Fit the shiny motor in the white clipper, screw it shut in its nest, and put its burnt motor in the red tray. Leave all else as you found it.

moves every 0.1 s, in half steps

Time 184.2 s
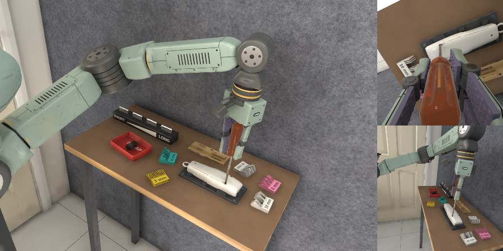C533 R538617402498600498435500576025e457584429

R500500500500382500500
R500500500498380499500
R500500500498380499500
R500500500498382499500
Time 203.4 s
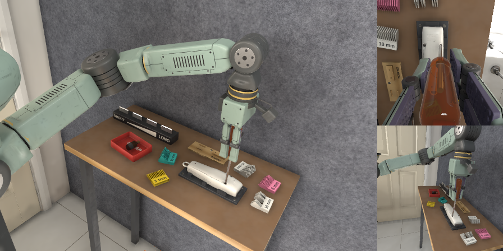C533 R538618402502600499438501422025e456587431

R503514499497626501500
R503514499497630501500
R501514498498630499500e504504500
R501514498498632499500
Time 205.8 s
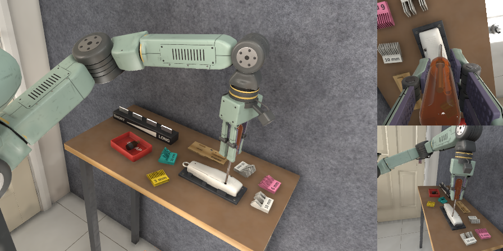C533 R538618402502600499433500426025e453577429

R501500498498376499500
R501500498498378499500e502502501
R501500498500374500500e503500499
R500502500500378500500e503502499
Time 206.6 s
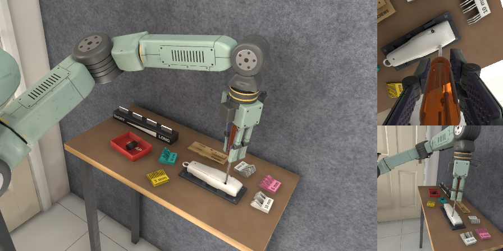C533 R538618402503600502546501411025e453577428

R502516501497580501500
R502516501499598502500
R502516501499596502500
R502516501498566499500
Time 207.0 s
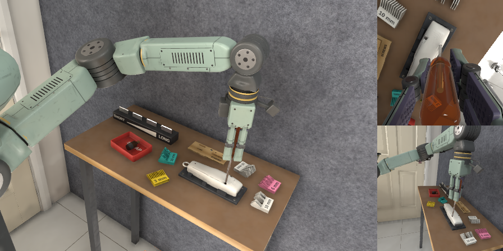C533 R538618402503600501486501401025e454581430

hold
hold
hold
R502516501497518501500
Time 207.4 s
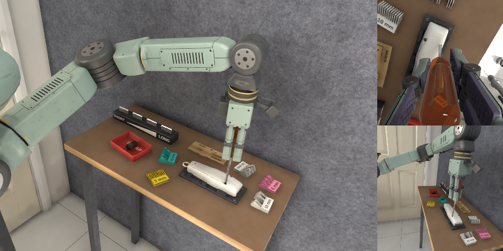C533 R538618402503600500481501402025e454582430

R502516501497534501500
R502516501497542501500
R502516501498542499500
R500516500498544499500
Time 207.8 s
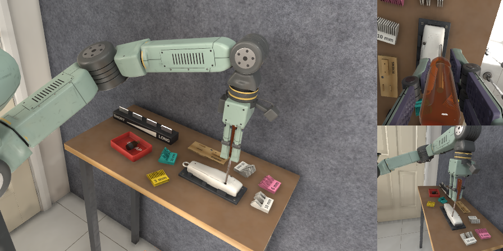C533 R538618402503600500455501411025e455583430

R502516501498544499500
R503516499499544502500
R503516499499542502500
R502516501497542501500
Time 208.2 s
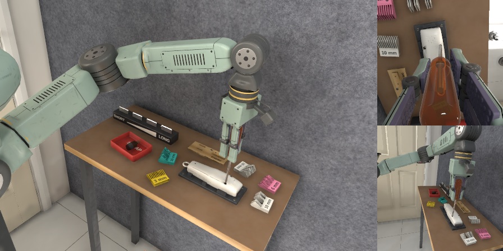C533 R538618402502600500431501427025e455584430

R502516501497542501500
R502516501497542501500
R501516498498544499500
R500516500498544499500
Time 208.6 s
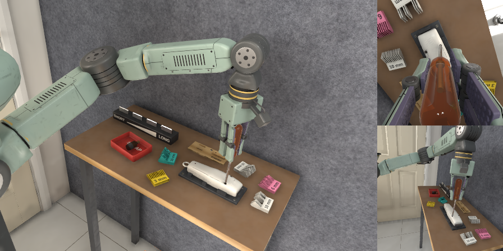C533 R538618402502600499414501450025e456586431

R503516499497544501500
R503516499497542501500
R503516499499542502500
R501516498498544499500
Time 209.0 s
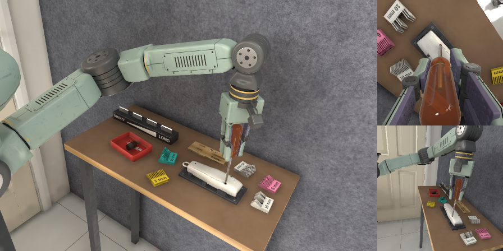C533 R538618402501600499403501476025e457587431

R502516501497544501500e497496501
R502516501497544501500e495496502
R502516501497542501500
R500516500498542499500
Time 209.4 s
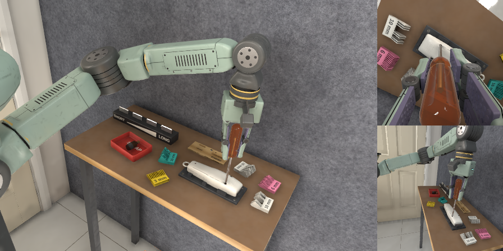C533 R538618402501600498400501503025e456586430

R500516500497542501500
R502502501500496500500
hold
hold
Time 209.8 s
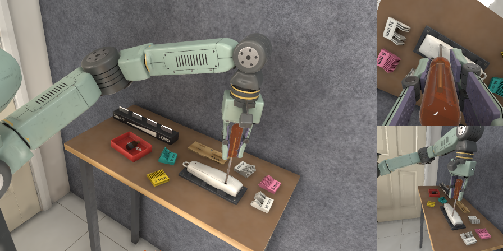C533 R538618402500600498400500505025e456586430

hold
hold
R500496500497500501500
R500490500
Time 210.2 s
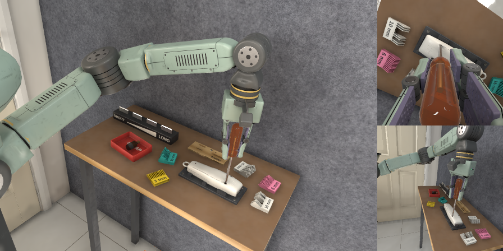C533 R538618402500600497400500505025e456586430

R500476500
R501464494500494500500
R511470470494460495500
R519486444485424490500
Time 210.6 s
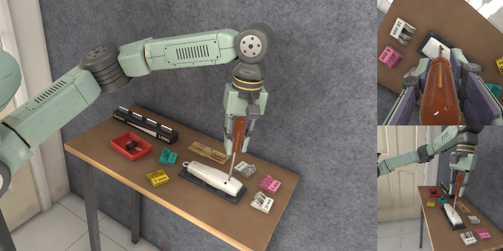C533 R539612398503600494401502486025e457583428

R518498437477406484500
R509504446470406479500
R495526460459414471500
R486552471451428464500
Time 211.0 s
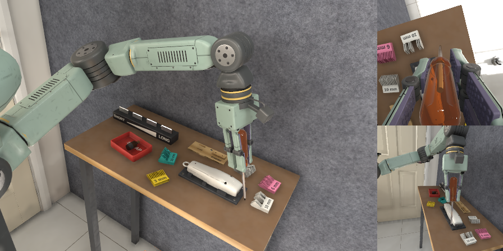C533 R541616388528594481430506429025e449584435

R481568484454452466500
R484570492466472474500
R485566499482488487500
R483564507495496497500
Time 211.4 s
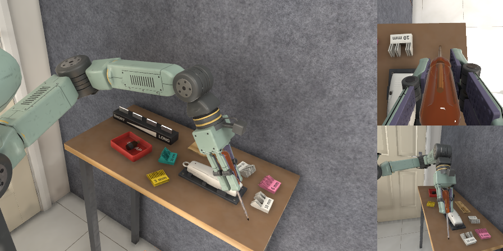C533 R537630386546583470445500417025e433599448

R478554513507500512500
R473548518518500527500
R470564521528500543500
R476560517531502549500e568456462
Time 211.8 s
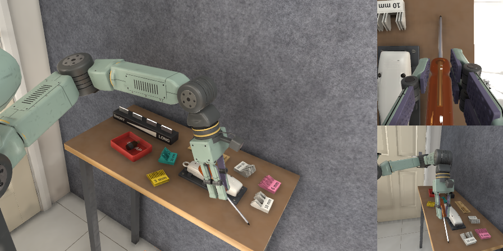C533 R532640390529594480445500417026e434597447

R480554513532500547500e575464457
R485548508531500545500
R493542505529500541500
R496534503523500534500
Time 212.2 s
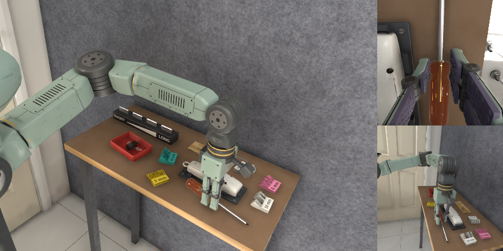C533 R529650392499600500445500417025e450591437

R497520501514500521500
R498508499
R500506500
hold
R500500500500500500500
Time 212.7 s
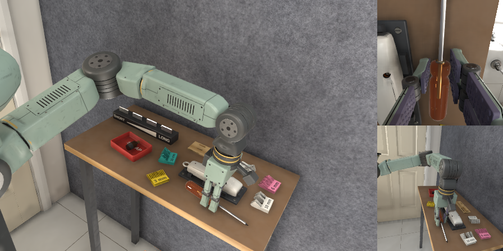C533 R529651392493600505445500417025e455590433

hold
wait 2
R500500500500500500510
hold
hold
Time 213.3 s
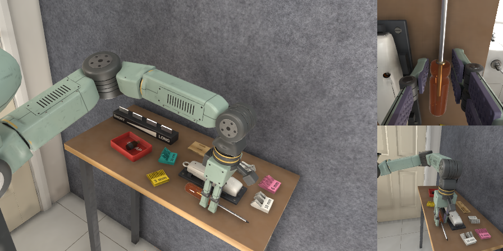C533 R529651392493600505445500417033e455590433

hold
R500498500
R500466500
R500428500
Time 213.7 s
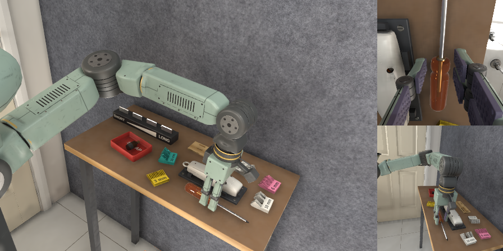C533 R529646392493600505445500417035e455589433

R496412494498500499500
R491424487496500498500
R489424481496500496500
R487416478495500493500
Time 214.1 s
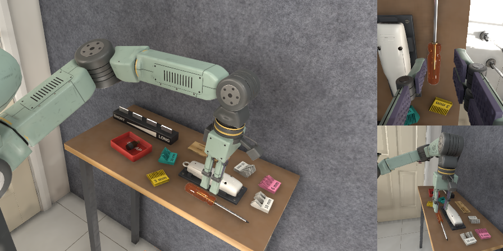C533 R528629389496600502445500417035e452582431

R486416475495500491500
R487428480496500494500
R493454488497500496500
hold
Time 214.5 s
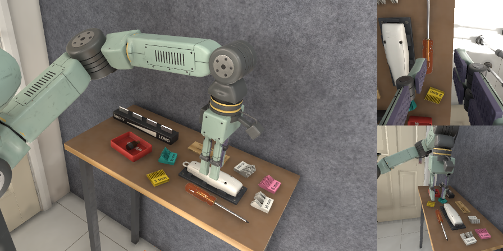C533 R525617385501600500445500417035e449576430

hold
hold
hold
R500500500
